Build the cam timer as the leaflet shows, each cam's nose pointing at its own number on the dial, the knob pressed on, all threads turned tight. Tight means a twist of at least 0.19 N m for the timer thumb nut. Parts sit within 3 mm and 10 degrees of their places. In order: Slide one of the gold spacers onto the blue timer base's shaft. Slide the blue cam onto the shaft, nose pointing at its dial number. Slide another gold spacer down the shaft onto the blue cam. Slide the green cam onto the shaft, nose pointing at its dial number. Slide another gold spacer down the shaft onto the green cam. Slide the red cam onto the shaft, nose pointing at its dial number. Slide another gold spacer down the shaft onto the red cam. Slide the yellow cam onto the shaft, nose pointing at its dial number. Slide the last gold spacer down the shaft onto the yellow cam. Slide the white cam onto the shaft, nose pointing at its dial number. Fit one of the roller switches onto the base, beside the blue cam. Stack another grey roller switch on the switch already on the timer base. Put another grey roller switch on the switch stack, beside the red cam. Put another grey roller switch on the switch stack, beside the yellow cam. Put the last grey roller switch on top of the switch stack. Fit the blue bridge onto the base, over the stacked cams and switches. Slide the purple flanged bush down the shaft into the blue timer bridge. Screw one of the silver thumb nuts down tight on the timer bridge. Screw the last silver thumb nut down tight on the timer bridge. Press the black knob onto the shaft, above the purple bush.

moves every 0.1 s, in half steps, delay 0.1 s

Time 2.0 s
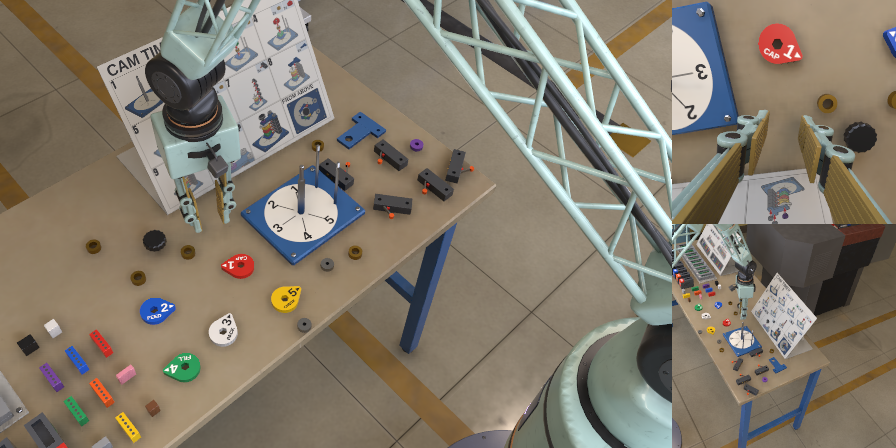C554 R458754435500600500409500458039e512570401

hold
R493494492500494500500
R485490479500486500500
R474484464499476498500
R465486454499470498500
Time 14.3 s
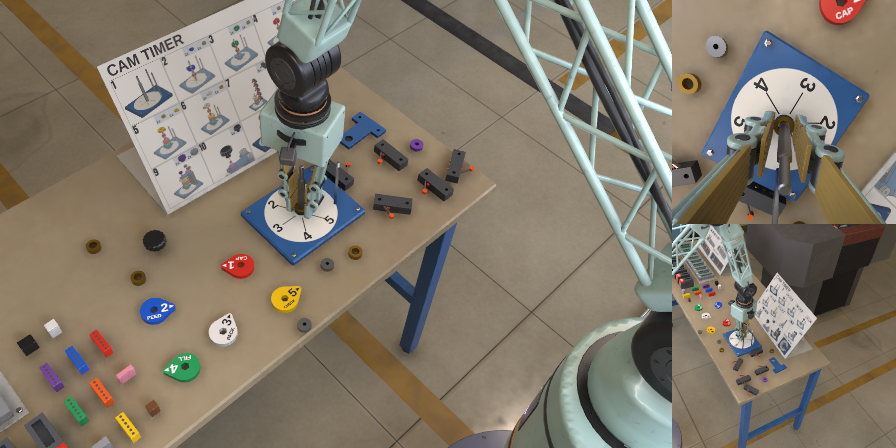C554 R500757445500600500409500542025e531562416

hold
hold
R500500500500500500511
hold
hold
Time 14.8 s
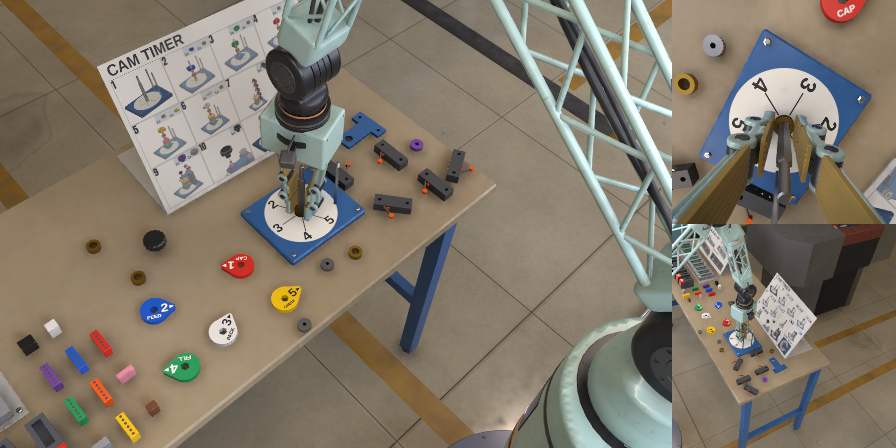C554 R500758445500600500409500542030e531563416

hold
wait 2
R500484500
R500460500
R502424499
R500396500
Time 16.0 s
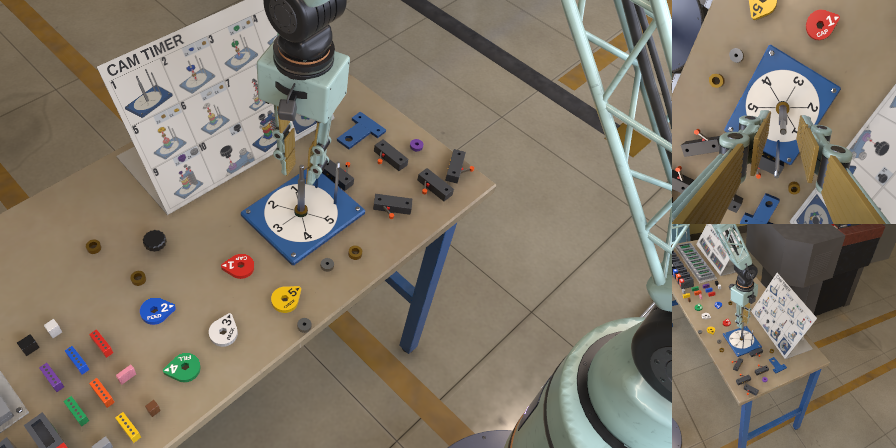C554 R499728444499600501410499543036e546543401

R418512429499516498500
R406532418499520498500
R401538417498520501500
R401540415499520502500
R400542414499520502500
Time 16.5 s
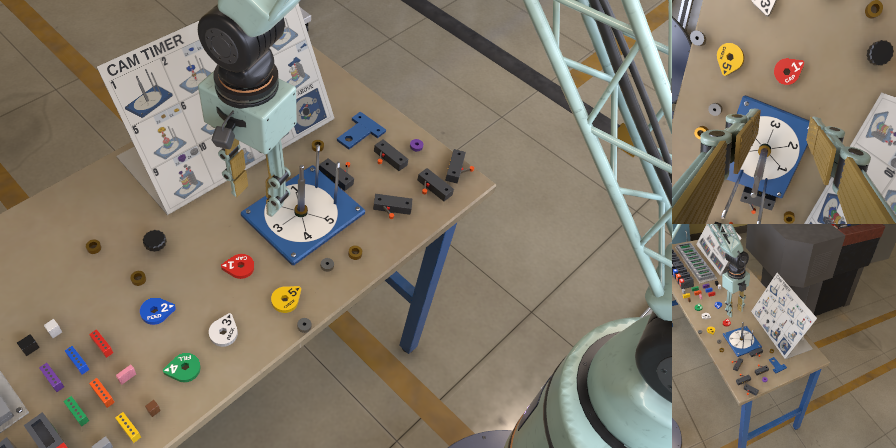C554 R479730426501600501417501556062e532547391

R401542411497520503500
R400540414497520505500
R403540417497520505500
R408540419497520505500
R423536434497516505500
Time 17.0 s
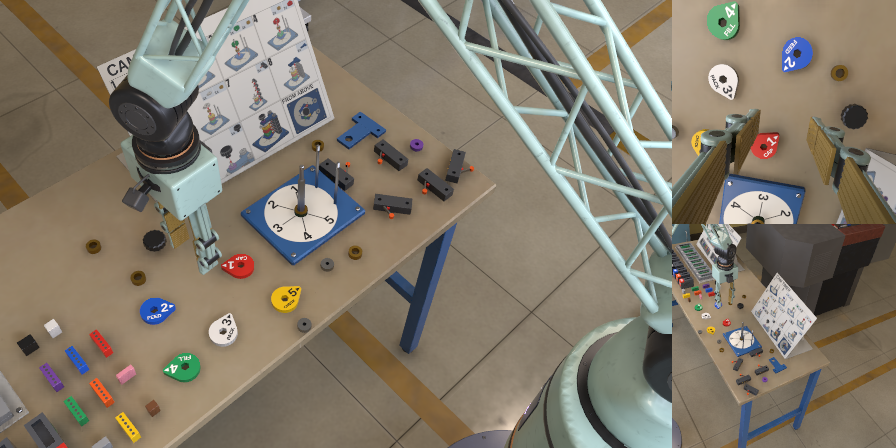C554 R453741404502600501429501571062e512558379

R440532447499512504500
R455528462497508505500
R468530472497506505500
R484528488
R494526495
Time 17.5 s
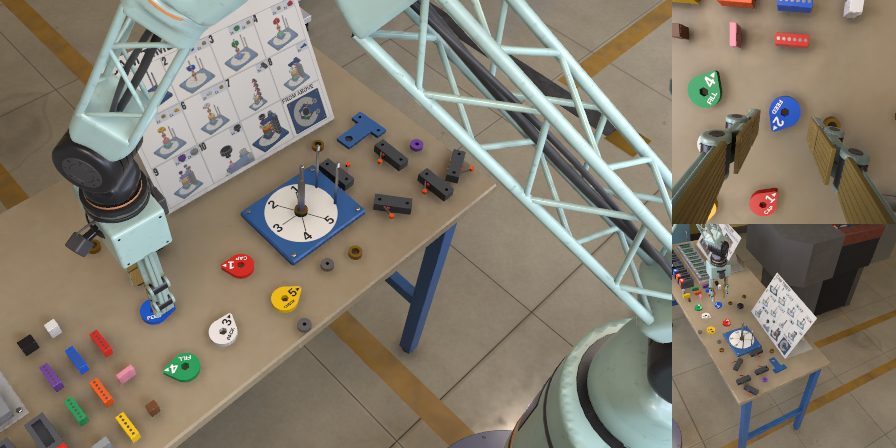C554 R438749391502600501437501578062e501567371

R500518500
hold
hold
hold
R500510500
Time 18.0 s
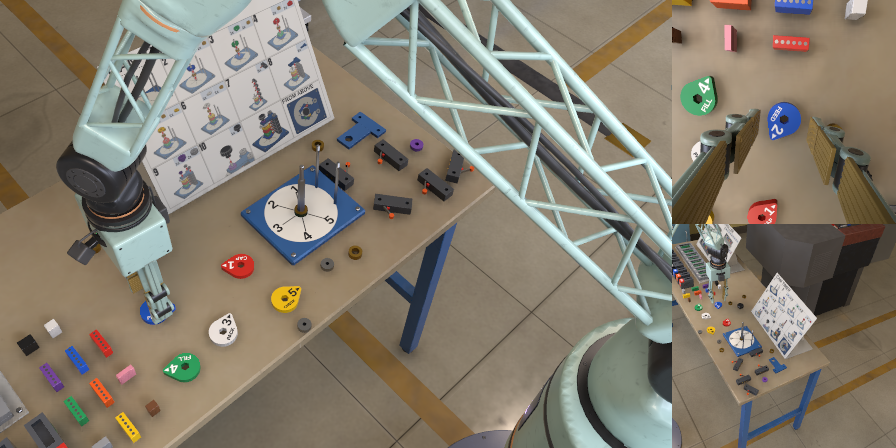C554 R438753391500600500438500578062e499569372

R501522502
R501534502
R500536500
R500530500
R500520500
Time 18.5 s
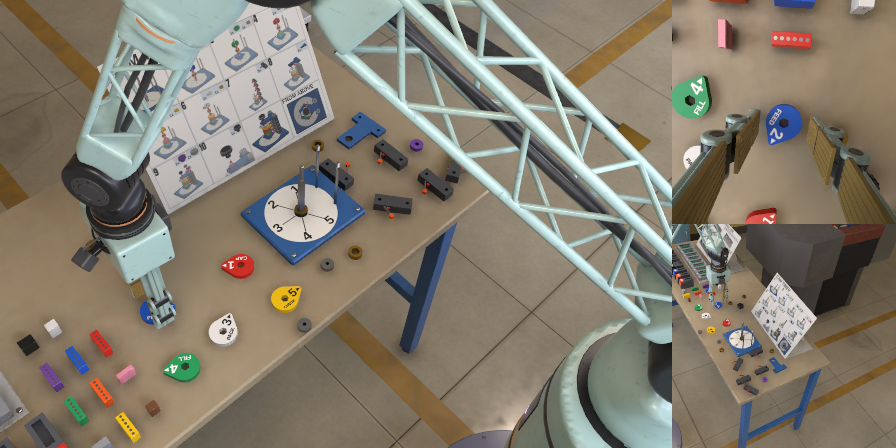C554 R438759391500600500438500578062e496573373

R500510500
R500504500
hold
R502498499500500500474
R500500500
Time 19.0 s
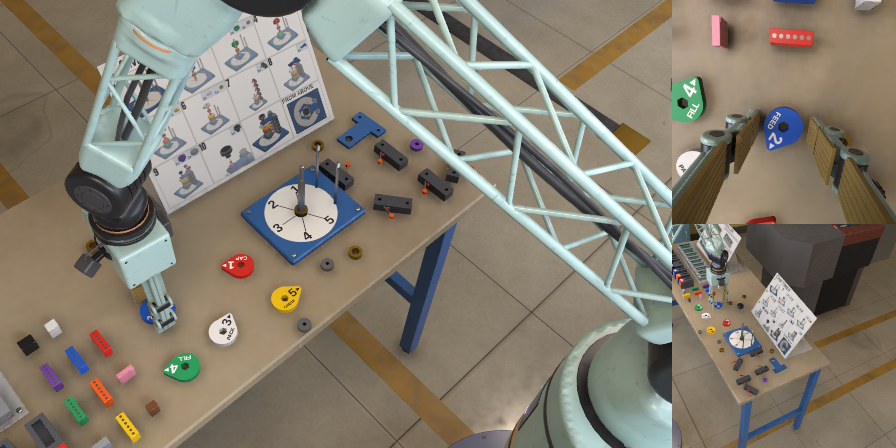C554 R438761391500600500438500578062e495575373

hold
hold
hold
hold
hold
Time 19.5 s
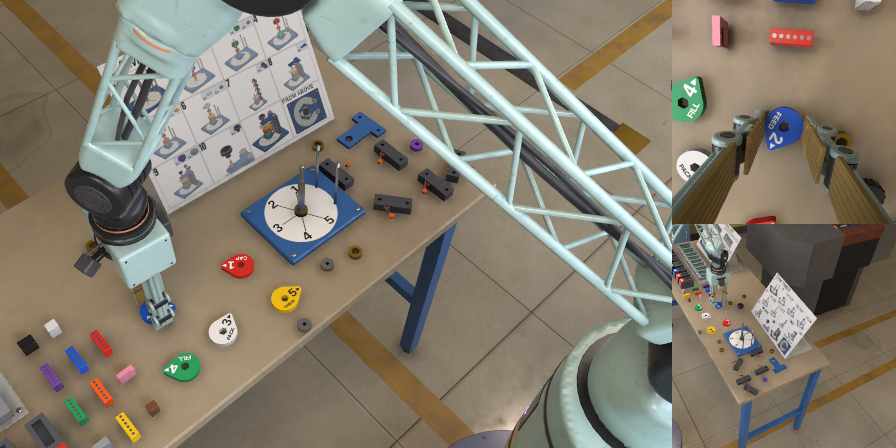C554 R438761391500600500438500578046e495575373

hold
R502484501
R506466505500494500500
R519450515500478500500
R534448529499460498500
R549452544499444498500
R555456550499434498500
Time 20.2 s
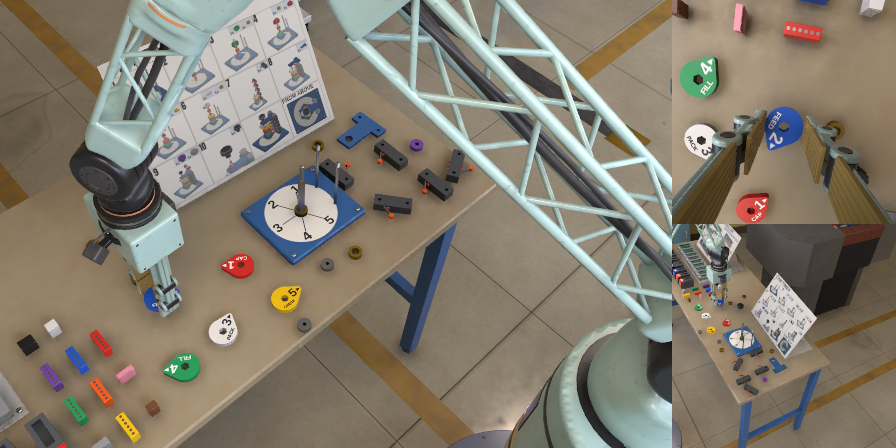C554 R442753394500600500426499567046e501568374

R560462553499430498500
R560462553501428498500
R560464553501428498500
R560464551501430496500
R558462553501430498500
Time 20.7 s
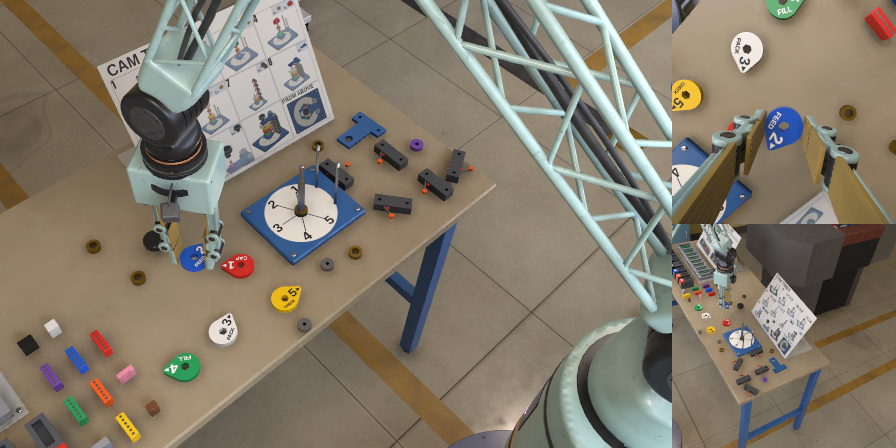C554 R457742407499600500400499510046e515557382

R560462553501430498500
R562462552501428498500
R560464551501428498500
R560464551501430496500
R560464553503430497500
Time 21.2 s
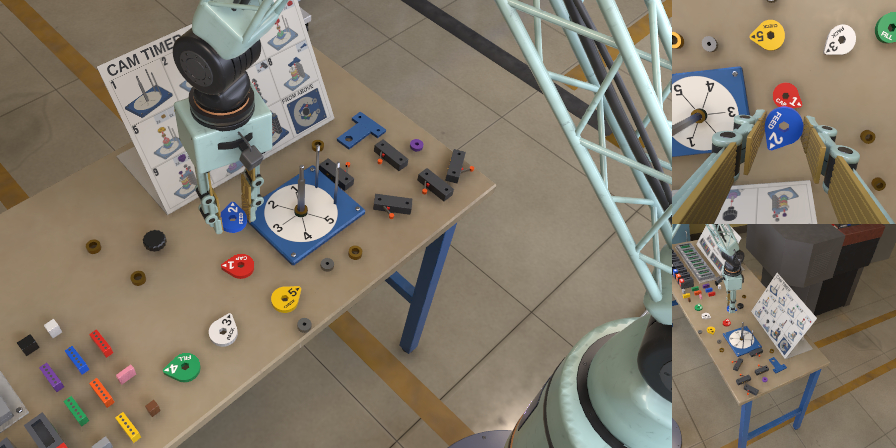C554 R473732421498600499415498447046e529548389

R558462553503430497500
R560462553501430498500
R560464553501428498500
R560466551501430498500
R555468548501436498500
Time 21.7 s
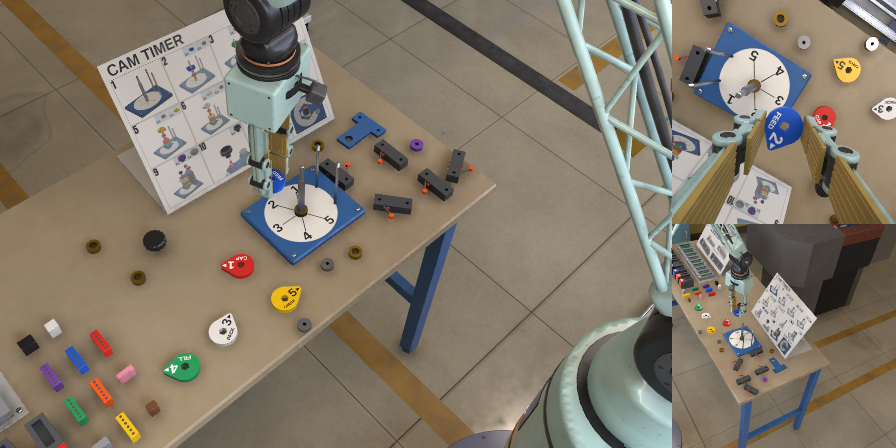C554 R489722435499600499466499406046e543541394

R546482542503446497500
R535502531503458497500
R520516519501474498500
R509524508501488498500
R503522503
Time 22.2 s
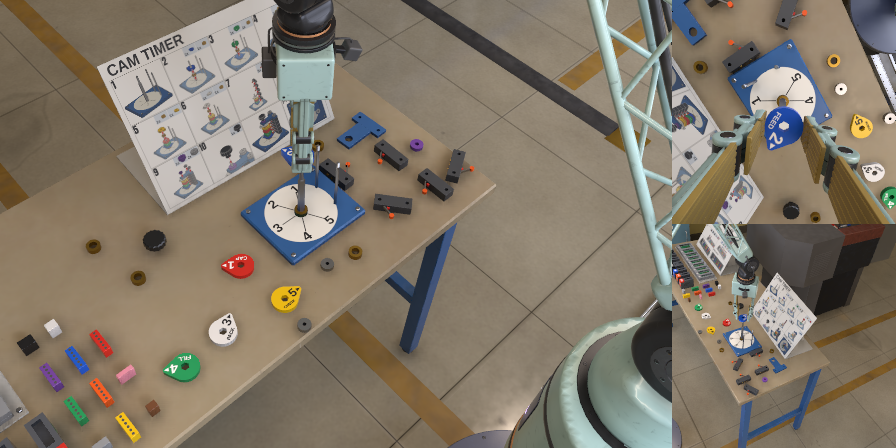C554 R500719445499600499510499400046e551539398

hold
hold
hold
R498502501
R500508500
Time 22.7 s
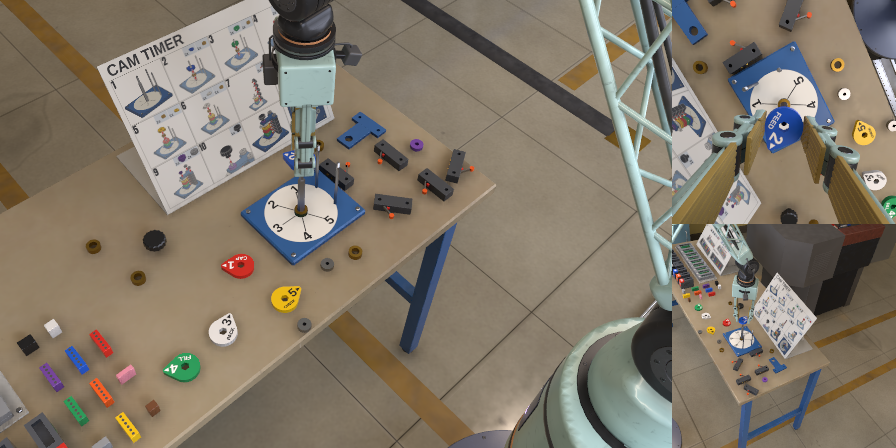C554 R500722445500600500511500401046e549540399

R500516500
R500524500
R500534500
R500556500
R500578500
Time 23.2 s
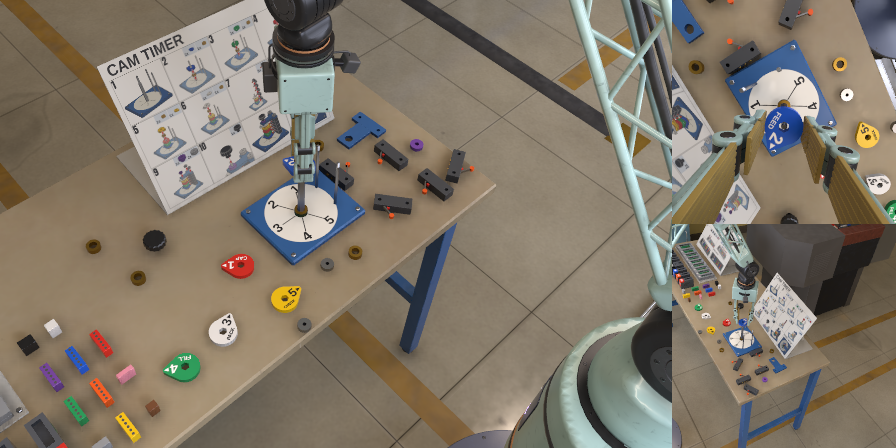C554 R500727445500600500511500401046e547543402

R500588500
R500588500
R500578500
R500566500
R500544500
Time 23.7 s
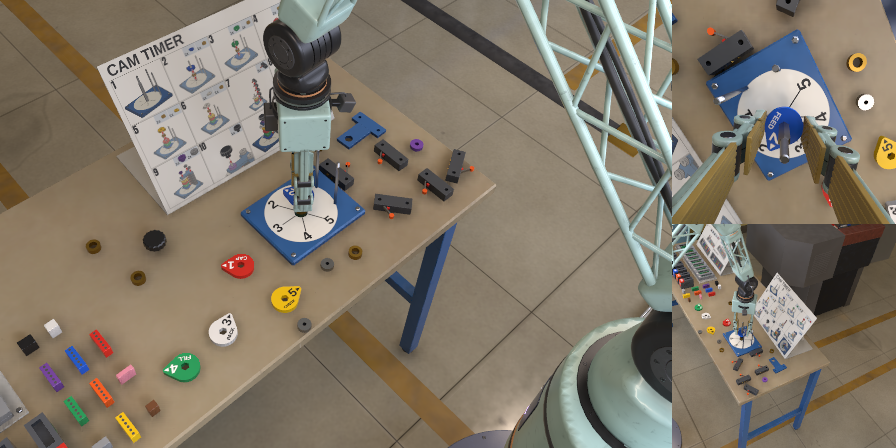C554 R500749445501600499511499401046e535557412

R500526500
hold
hold
hold
R500500500500500500511
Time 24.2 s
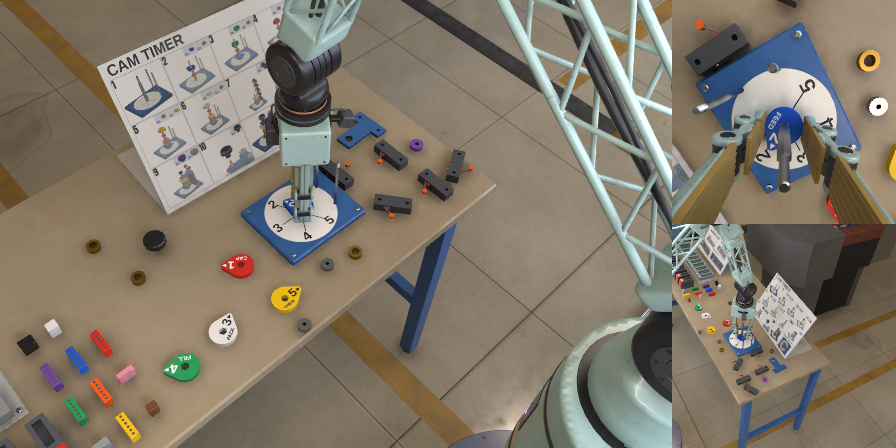C554 R500755445500600500511500401046e532561415

hold
hold
hold
hold
hold
R500484500
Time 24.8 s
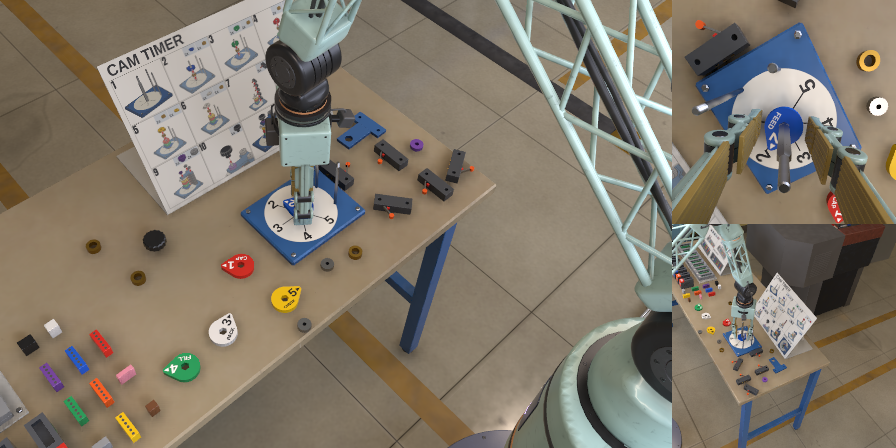C554 R500755445500600500511500401057e532561415

R500462500
R502428499
R500402500
R500382500
R501380498
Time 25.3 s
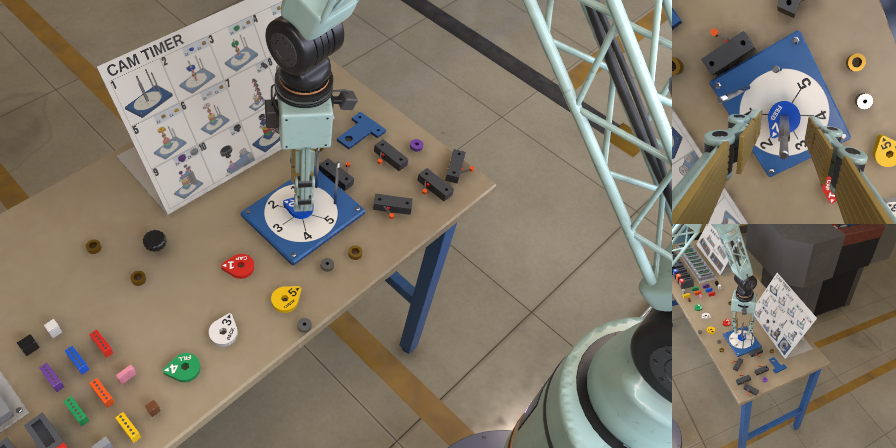C554 R500742445499600501511501401057e539552409

R508400493
R517426486
R528468477
R542506466498500499482
R555550456
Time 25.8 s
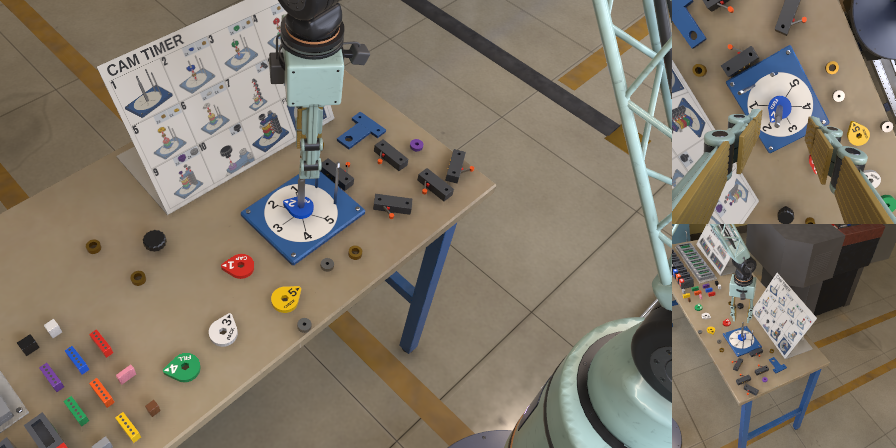C554 R503719442499600501511501401057e553537396

R562578450499498498500
R563590445
R559586448
R552572457
R539558469
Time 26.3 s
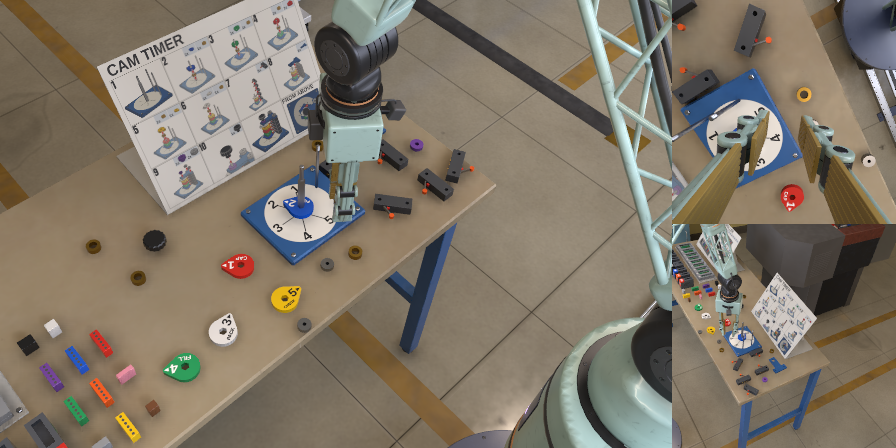C554 R519738429499600501512501401039e548542402

R526546477
R518542484
R510536491
R505528496
R500516500
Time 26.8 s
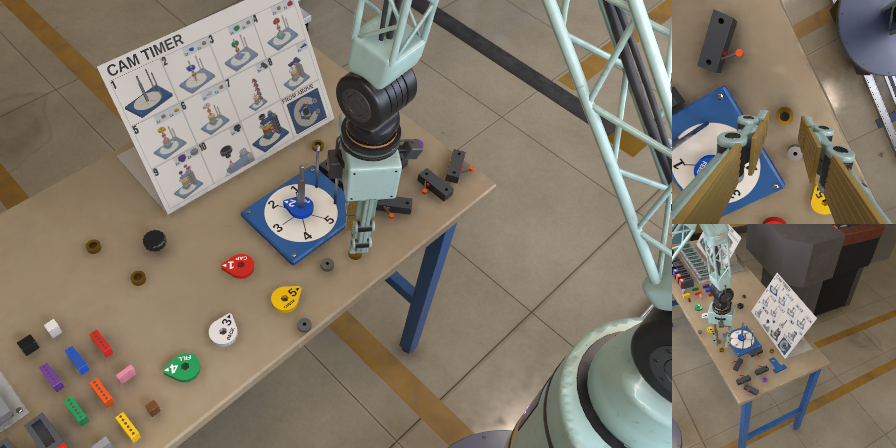C554 R526751424500600501512501401039e541550409

hold
hold
hold
R500510500
R500522500
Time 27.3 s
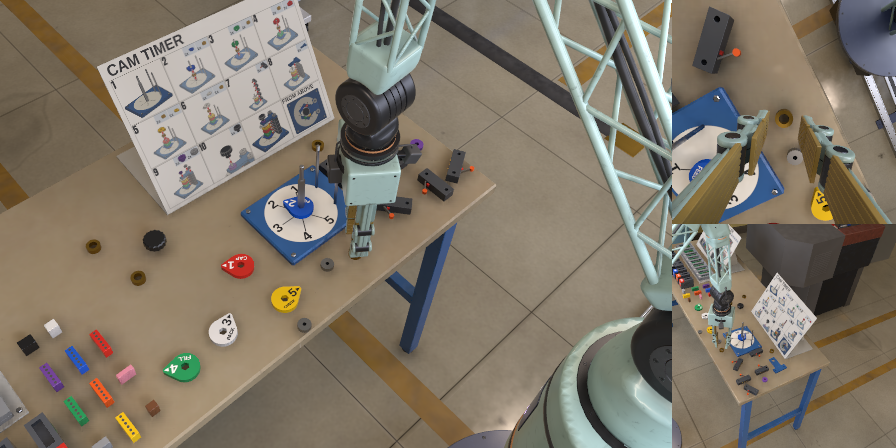C554 R526753424500600500512500401039e540552410

R500532500
R500536500
R500530500500500500500
R500522500
hold
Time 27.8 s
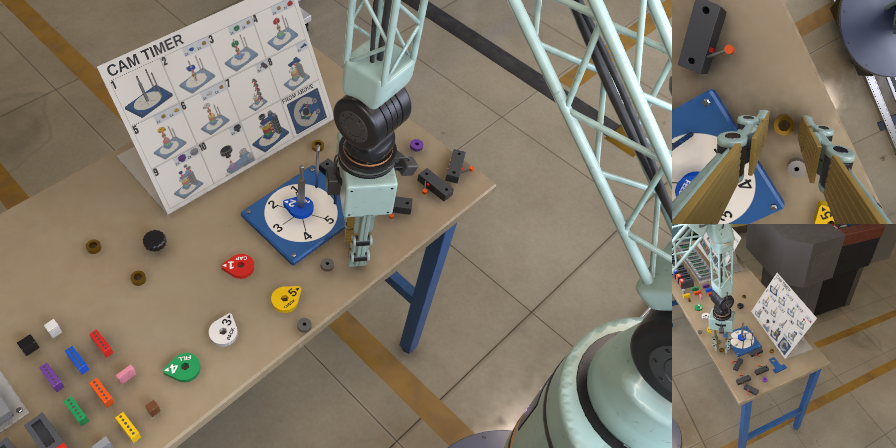C554 R525761424500600500512500401039e535559415

R500502500
hold
R500500500500500500474
hold
hold
hold
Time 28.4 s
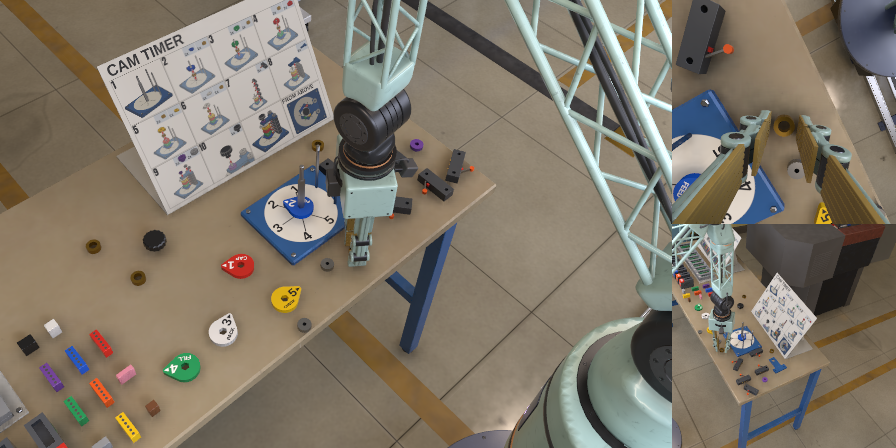C554 R526761424500600500512500401028e534559415

hold
hold
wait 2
R500484500
R500460500
R495424504
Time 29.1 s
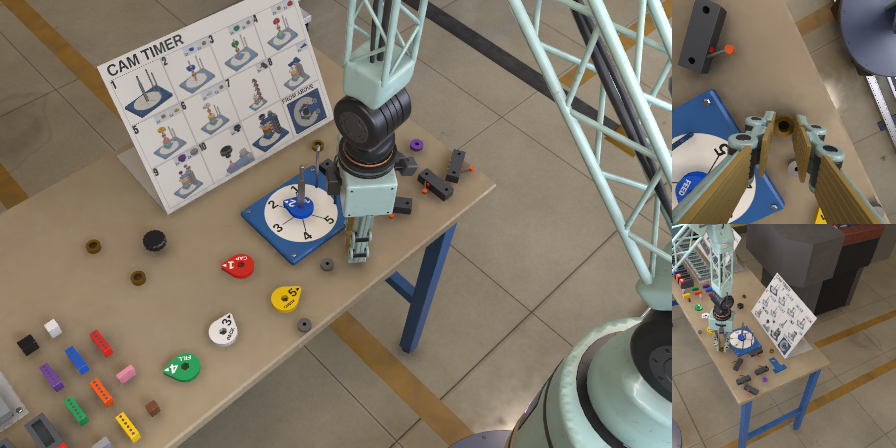C554 R525759424500600500512500401024e535559415

R485400513
R468386526
R452390540498498499500
R435402554
R423416563500498500500
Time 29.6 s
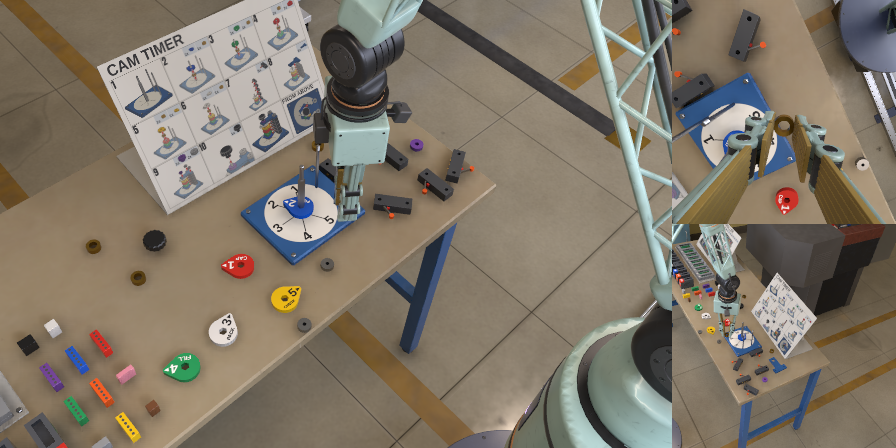C554 R518733430500600500513500401024e550540400

R425434563
R435450554501498502500
R448474543
R462494533
R479512519502500501500
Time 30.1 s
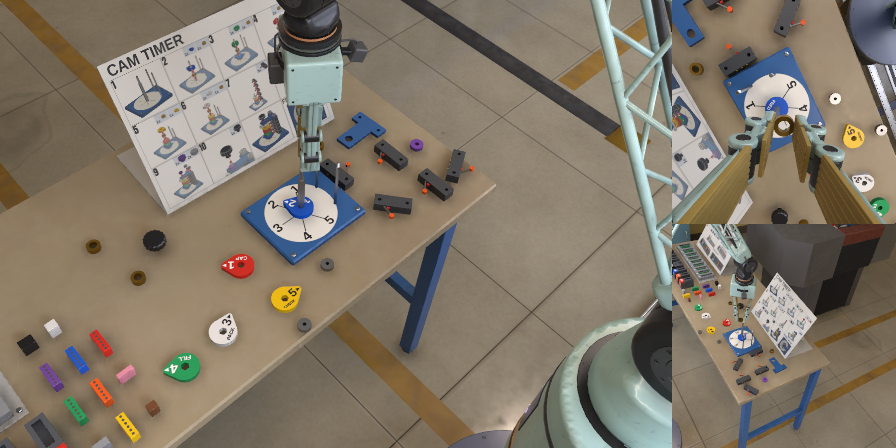C554 R502719443501600499514499401024e552538397

R492520507
R497518503
R500506500
hold
hold
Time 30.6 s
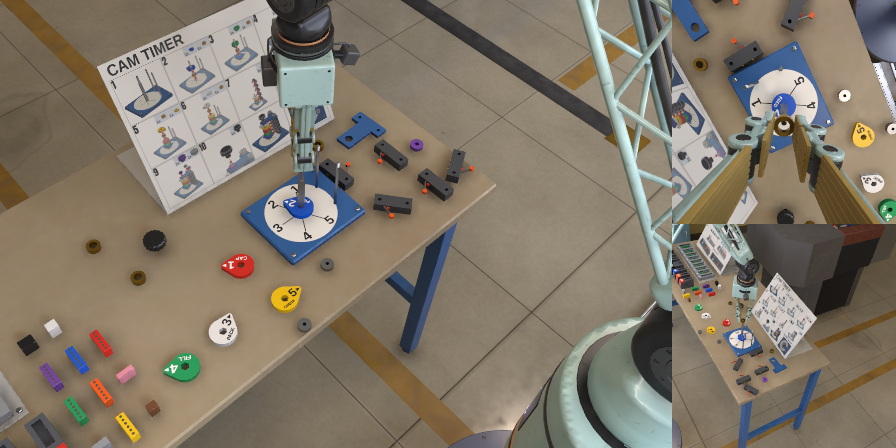C554 R500722445500600500514500401024e549541400

R500512500
R500528500
R500552500
R500570500
R500584500
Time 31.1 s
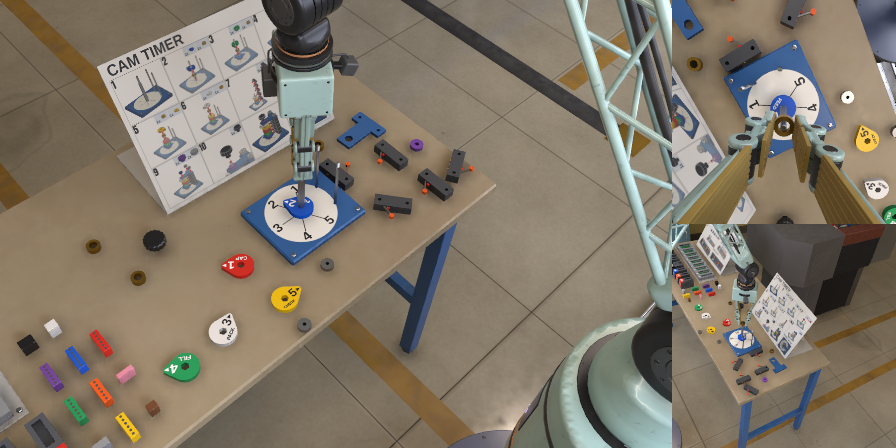C554 R500730445501600500514499401024e546544402

R500588500
R500584500
R500572500
R500548500
R500526500
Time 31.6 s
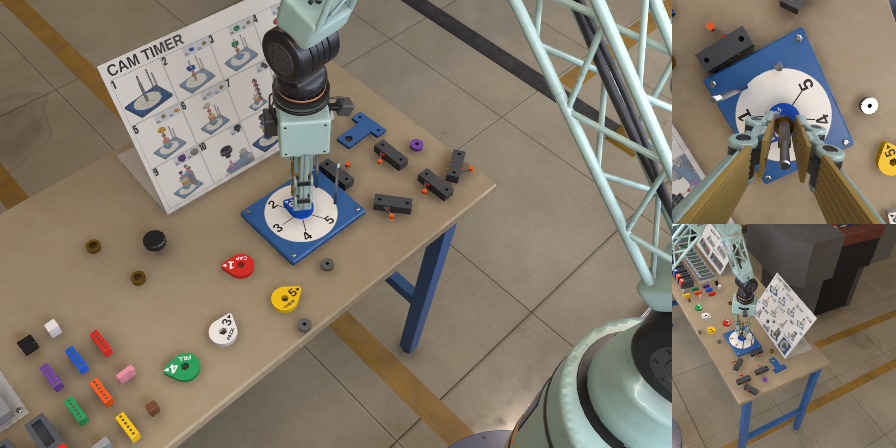C554 R500751445501600499514499401024e535557413

R500508500
hold
hold
R502502499500500500512
hold
hold
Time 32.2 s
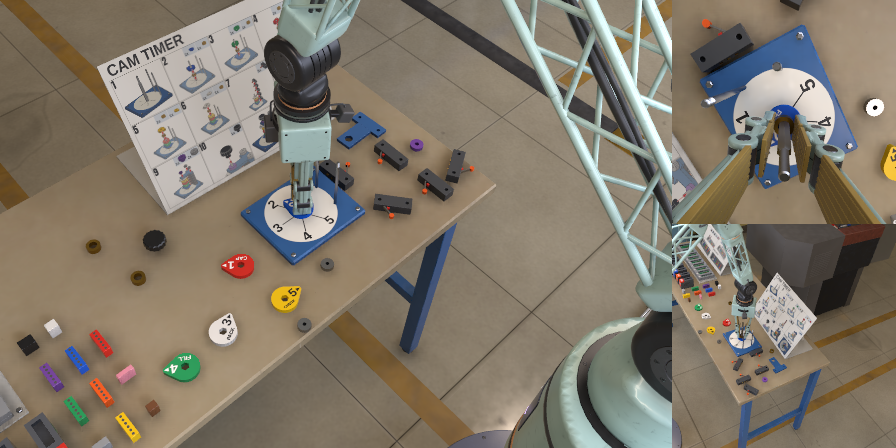C554 R500753445500600500514500401023e533560414

hold
hold
hold
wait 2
R500480500
R498456501
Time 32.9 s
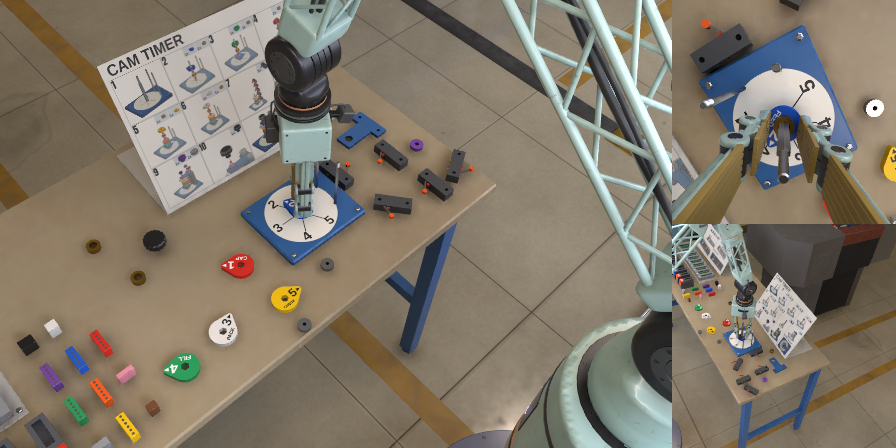C554 R500753445500600500514500401036e533560414

R500416500
R498386501
R499366498
R496362493
R488374483
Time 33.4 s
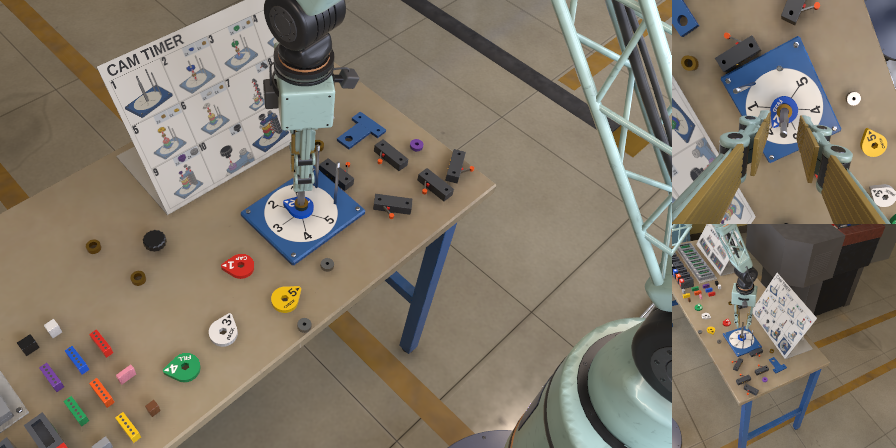C554 R500730445499600501514501401036e545545403

R481392466498498499526
R469436447
R459480429497496497500
R445524410
R439552397498496499500
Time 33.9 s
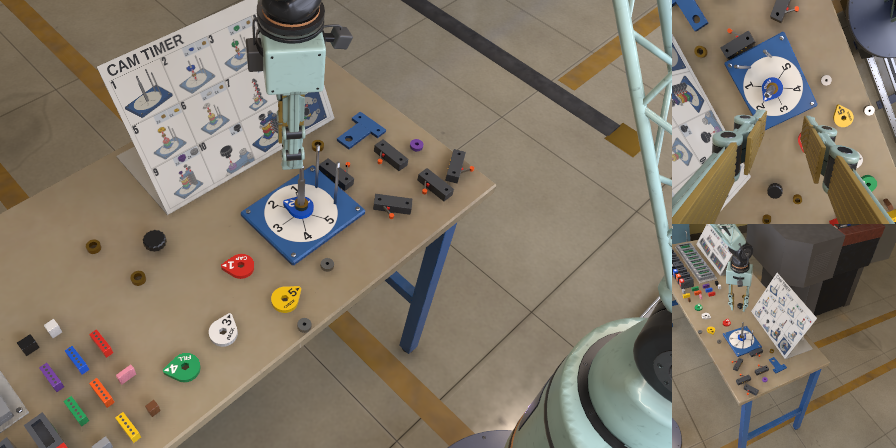C554 R494708434500600501515501401053e554533387

R437564390498496501500
R437566390499496502500
R436564388497496503500
R436566388497494503500
R438566387
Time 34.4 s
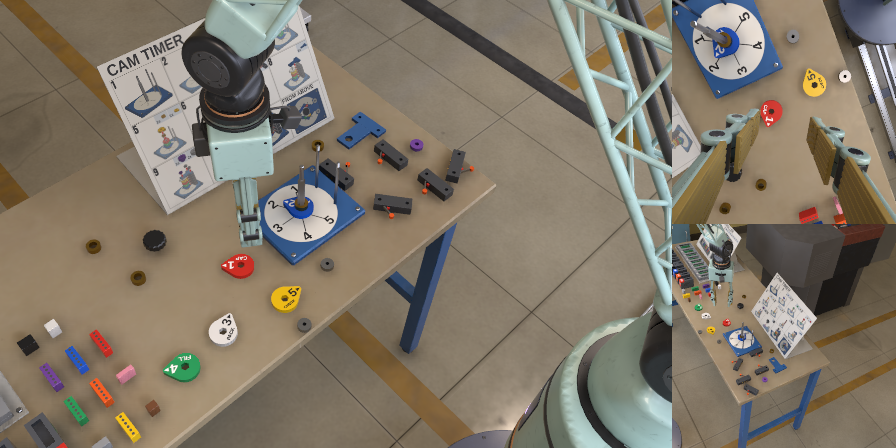C554 R478723406501600501519501402062e535540376

R438564387497496503500
R437564390497496503500
R440564393495496504500
R446558408495496504500
R459548427497496503500
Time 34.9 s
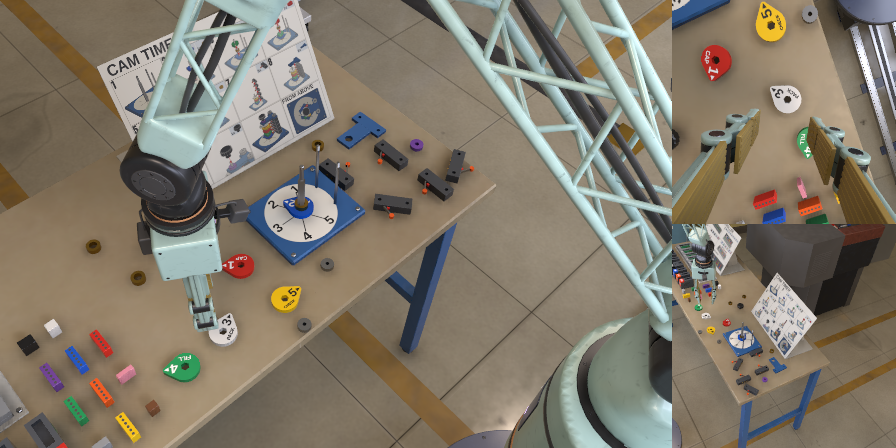C554 R462740378502600502522501402062e514551362

R471540446
R478536463
R490534480
R496530493497498503500
R500518500
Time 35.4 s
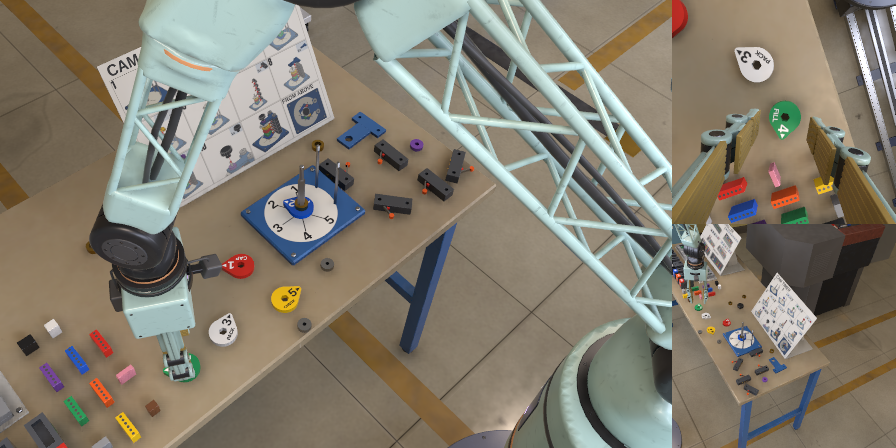C554 R454750365501600501524501403062e504559355

hold
R502500499
hold
R500502500
R500510500
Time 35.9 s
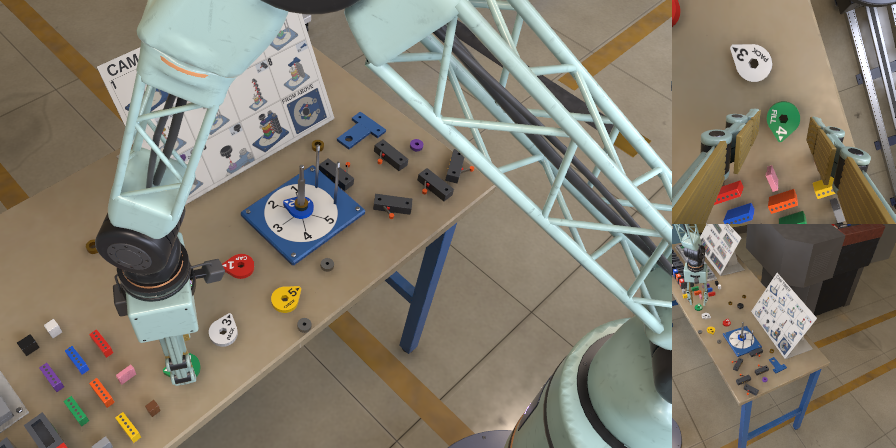C554 R454753364500600500524500403062e503561356

R500520500
R501532502
R501536502
R500532500
R500520500
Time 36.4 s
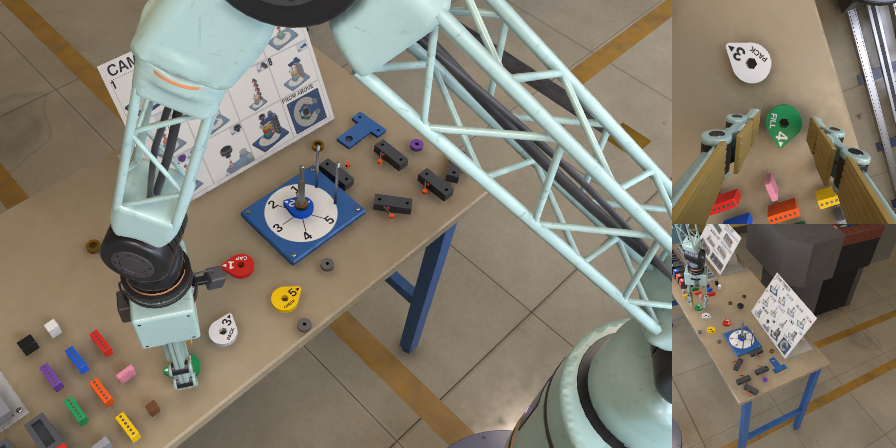C554 R455759365500600500524500403062e499565356

R500508500
hold
hold
R500500500500500500474
hold
